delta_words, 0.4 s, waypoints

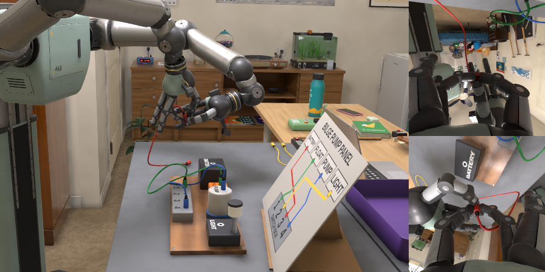R -48 331 1362, 16 94 31, -87 28 -41, 6, tips 0 -13 144, 23 88 140, 0 11 146, -23 90 139. L -48 349 1363, -86 29 -41, 38 -16 -91, 5, tips 0 14 128, 23 -78 145, 0 -9 130, -23 -78 145. Base. Camera 551, 1 28 96, 100 -3 0

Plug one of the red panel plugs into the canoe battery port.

R right 0 close 6t500530481i500491504m500457467r500500500 L right 0 close 1t500501500i500500500m500500500r500500500 B500500500
